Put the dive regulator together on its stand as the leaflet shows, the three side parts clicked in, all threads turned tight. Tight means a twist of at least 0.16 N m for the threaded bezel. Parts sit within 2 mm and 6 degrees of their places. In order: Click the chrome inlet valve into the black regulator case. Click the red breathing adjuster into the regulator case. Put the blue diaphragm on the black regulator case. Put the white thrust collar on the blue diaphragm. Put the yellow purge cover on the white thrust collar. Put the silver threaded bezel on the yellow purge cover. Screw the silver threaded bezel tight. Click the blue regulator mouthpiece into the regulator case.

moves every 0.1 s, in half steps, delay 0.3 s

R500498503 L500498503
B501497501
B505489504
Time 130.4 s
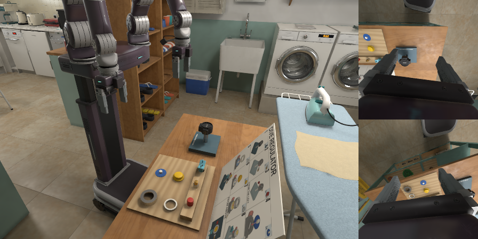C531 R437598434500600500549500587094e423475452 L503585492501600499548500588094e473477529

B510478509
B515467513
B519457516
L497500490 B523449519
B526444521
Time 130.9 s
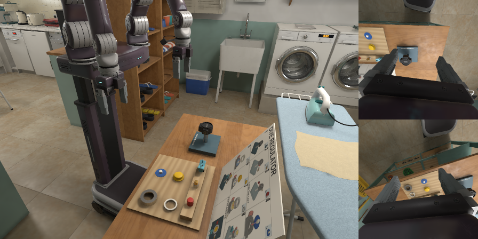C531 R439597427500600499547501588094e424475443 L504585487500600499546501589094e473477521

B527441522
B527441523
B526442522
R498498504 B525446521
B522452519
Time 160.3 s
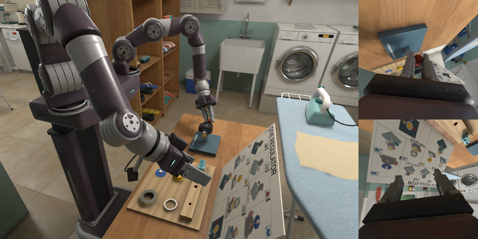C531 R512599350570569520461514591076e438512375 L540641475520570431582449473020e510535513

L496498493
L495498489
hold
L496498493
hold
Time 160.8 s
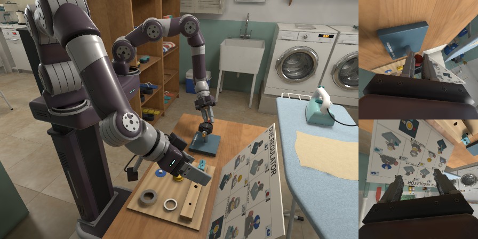C531 R512599350570569520461514591076e438512375 L539641473520570431582449473020e510534511

hold
L497500490
L496502486
L495502484
L494502483500500500500
L495502480
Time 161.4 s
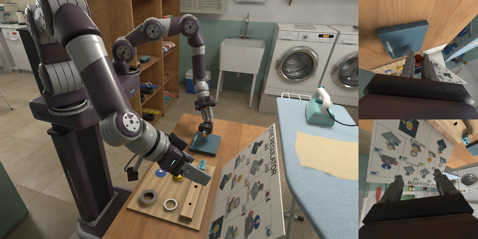C531 R512599350570569520461514591076e438512375 L539641473520570431582449473020e510534510

hold
hold
L496502486
hold
hold
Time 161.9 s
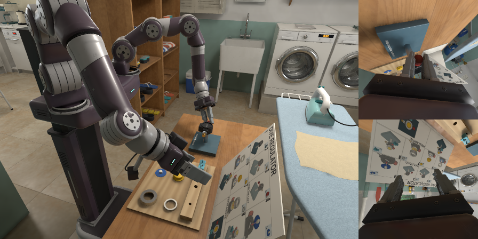C531 R512599350570569519461514591076e438512375 L539641471520570432582449472020e510534509

L498500492
L498500497
L498498501
L499498503
hold
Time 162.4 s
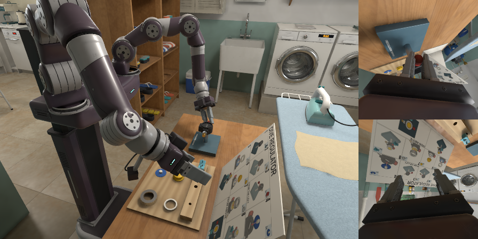C531 R512599350570569519461514591076e438512375 L539641471520570432582449472020e510534509

hold
L500498500
L499498498500500500516
hold
hold
hold
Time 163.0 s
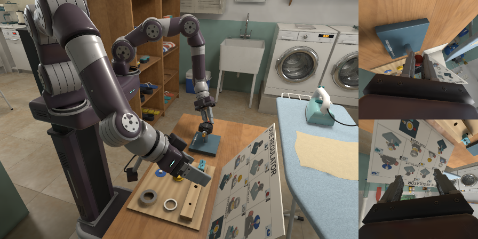C531 R511599350570569520461514591076e438512375 L539641471520570431582450472020e510534510

hold
hold
L492486514
L488468526499502498500
L477442528503518493500
L465426519508536486500
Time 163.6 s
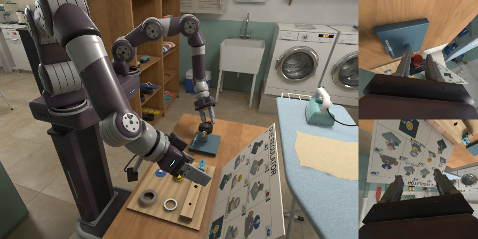C531 R512599350570569520461514591076e438512375 L539641472520570431582450472036e509533511

L449432493513556478500
L437450466517572473500
L431470444518580472500
L430486430520582471503
L429500422520580471500
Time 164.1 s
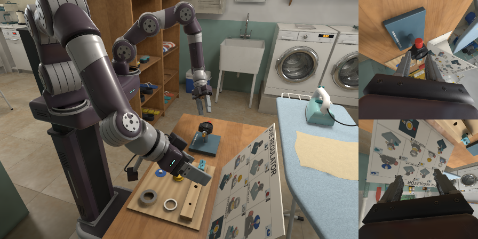C531 R511599350570569520461514591076e438512375 L530626475508573432562443446036e502518510

L427510415518580472500
L428518413518580472500
L430524412518578472500
L433528410517576473500
L439530411517576473500
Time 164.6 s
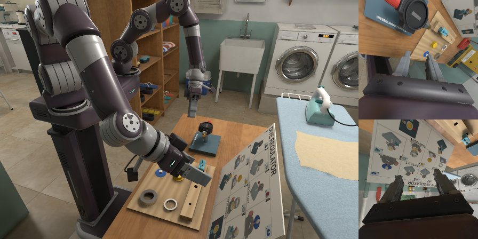C531 R512599350570569520461514591076e438512375 L511626455485585450493449414039e496511486

L441534412516576472500
L443540410516574472500
L449542412517574473500
L453544416517574473500
L462542427515566475500
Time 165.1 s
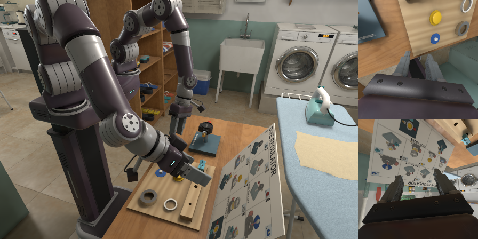C531 R512599349570569520461514591076e438512375 L494634431482596478427472437039e483515457

L470538443510556478500
L480530463507542484500
L488524479505526490500
L495516489501512495500
L497510495499504498500
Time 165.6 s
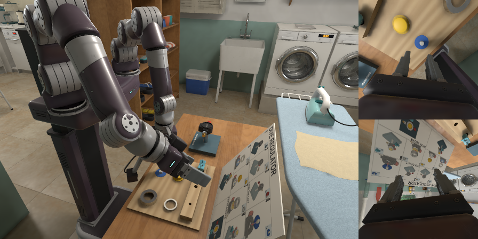C531 R511599349570568520461514591076e438512376 L483646412498600498401498489039e470526438

L498504501
hold
hold
hold
hold
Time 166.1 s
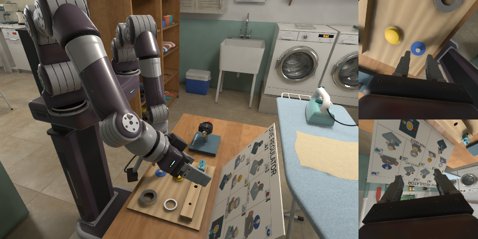C531 R512599349570569520461514591076e438512375 L482649409501600500400501497039e468529436

hold
hold
hold
L500498504
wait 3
L498522501500500500487
L497544499
L497548499497500499500
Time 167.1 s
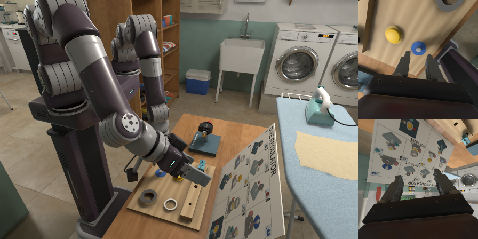C531 R512599349570568520461514591076e438512375 L482649409501600500400501497039e469529436

L498540501
L499526503
L499514503
hold
hold
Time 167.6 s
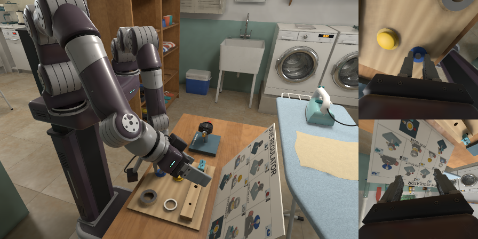C531 R512599349570569520461514591076e438512375 L482660409501600500400501497026e470538433

hold
hold
hold
L499500503500500500474
hold
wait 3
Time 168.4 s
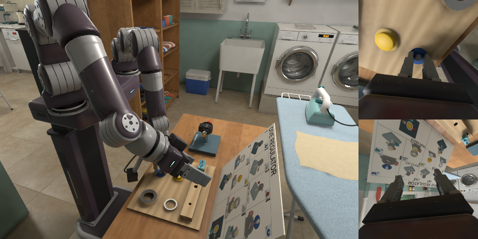C531 R511599349570568520461514591076e438512375 L482660409501600499400501497012e470539433

hold
L498490501
L500478504
L513458518500492500500
L529442532500482500500
L542436547500478500500
L550438556500478500500
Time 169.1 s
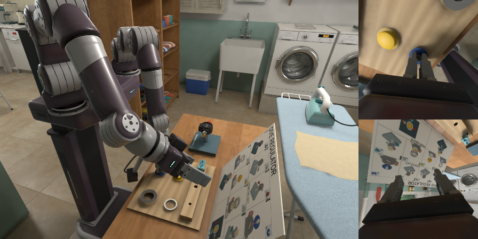C531 R511599349570568520461514591076e438512375 L483656410501600499400501495012e470534435

L556442562503478501500
L559444562503478501500
L560448564502476499500
L561450566502478499500
L560454569502478499500
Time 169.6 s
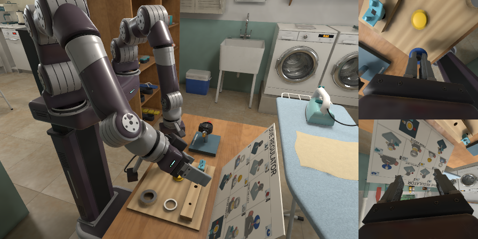C531 R512599349570568520461514591076e438512375 L497640424501600499403500475011e479520448

L562456568502478499500
L563460569502478499500
L566462570502476499500
L566468570502476499500
L566476570502476499500
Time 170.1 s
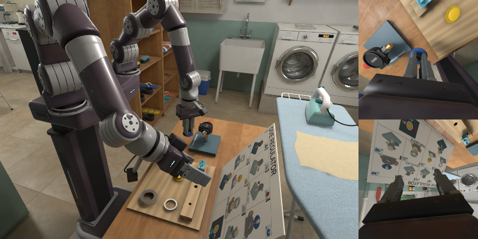C531 R512599349570568520461514591076e438512375 L514628441501600499410501456011e486511463

L563490565500476500500
L553504557500476500500
L535516538502484499500
L517524520502492499500
L505520509502496499500
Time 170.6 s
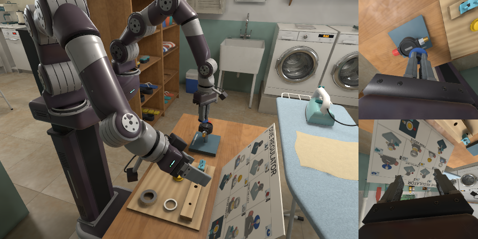C531 R512599349570568520461514591076e438512375 L531624458501600499422500437011e493511475

L500510504
L499502503
hold
hold
hold
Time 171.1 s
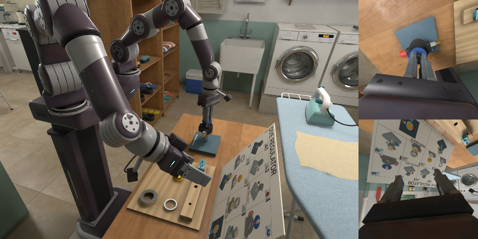C531 R512599349570568520461514591076e438512375 L534628460501600501425501434011e496514476

hold
L500506500506500506500
L500514500511500510500
L500516500512500512500
L500512500510500508500
L500506500
L500502500
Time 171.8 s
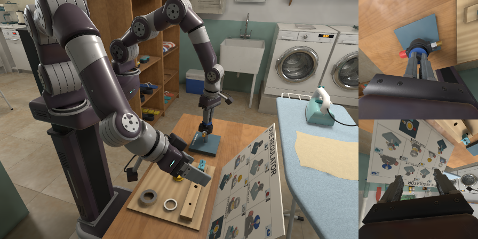C531 R512599349570569520461514591076e438512375 L534631460495600507425501434011e498518473

hold
L500502500496502498500
L500506500491500494500
L498508501488500488500
L498506501488500488500
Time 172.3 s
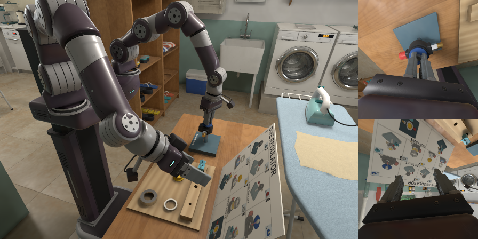C531 R511599349570568520461514591076e438512375 L534632459494599508424501434011e499520473

L499506503491500494500
hold
hold
hold
hold
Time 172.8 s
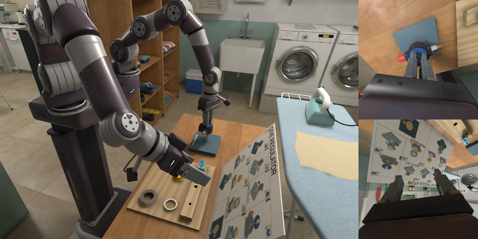C531 R511599349570568520461514591076e438512375 L534633460501600500425501434011e499518475

R499498503 L498504501500500500514
hold
hold
hold
hold
hold
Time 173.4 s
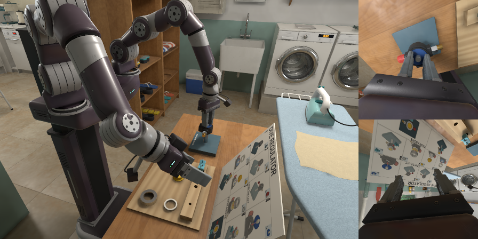C531 R512599349570569520461514591076e438512375 L534634459501600500425501434025e499519475

hold
hold
L499486503
L497472499500504500500
L493466485500530500500
L489470467500558500507
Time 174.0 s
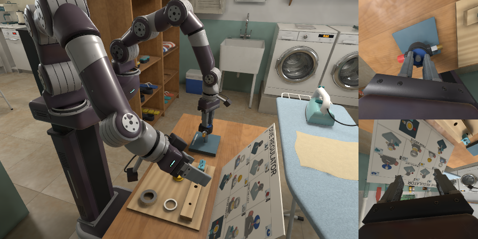C531 R512599349570569520461514591076e438512375 L534634460501600500425501434025e498518475

L485478448500576500500
L481486434500586500510
L478494425500590500500
L475500421500590500507
L473504418498588501500
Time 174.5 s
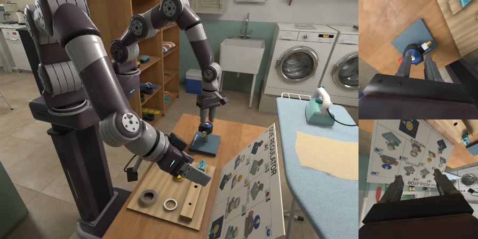C531 R512599350570569520461514591076e438512375 L531627451501600500404501473040e493514470

L474508415498588501507
L473510413500588500500
L473512413500590500507
L473516413498590501500
L474520415498588501507
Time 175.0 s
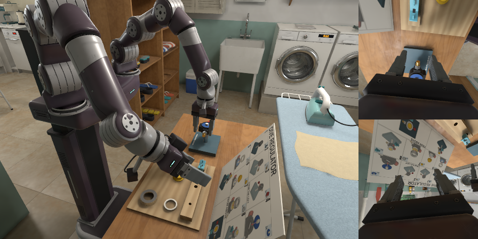C531 R512599349570569520461514591076e438512375 L525628429502600501416501553054e488519457

L476522419498588501500
L477524423498588501500
L480526433498580501500
L485526448498568501500
L489524467498550501500
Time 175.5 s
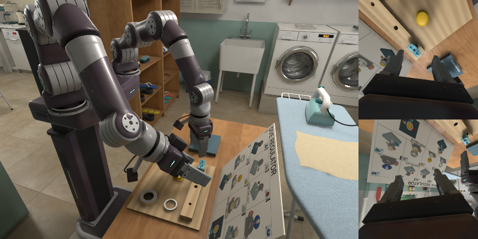C531 R512599349570569520461514591076e438512376 L518633406501600500483500598068e483530444

L493518481497534499500
L496514493499516498500
L497508499
L498504501
L498500501498500501500
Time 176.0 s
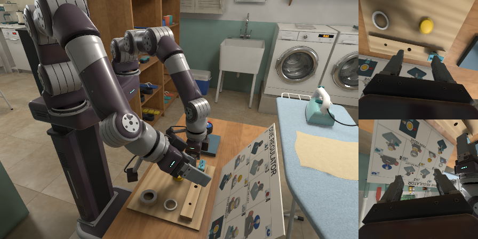C531 R512599349570569520461514591076e438512376 L515639395501600500532500595068e482539439

hold
hold
B500499500
L499498503 B496492500
B491478500
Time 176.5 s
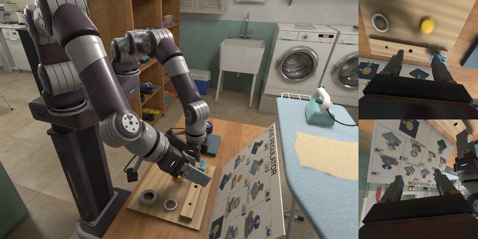C531 R512599349570568520461514591076e438512375 L514640395501600499532500595068e482540439

B485464500
B481454500
B479451500
B480454500
B484463500
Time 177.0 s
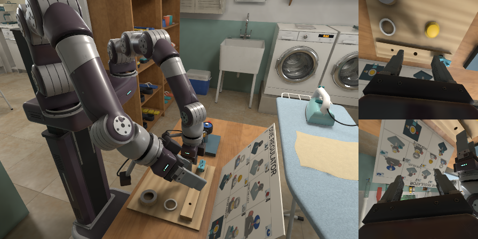C531 R504599342570569519461515591076e428512365 L507640387501600499532501595068e472539428

B491477500
hold
hold
hold
hold
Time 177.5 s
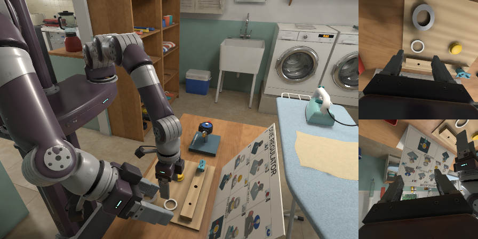C531 R489599325570568520461514591076e416512352 L492640370501600500532500595068e461539415

hold
hold
hold
hold
hold
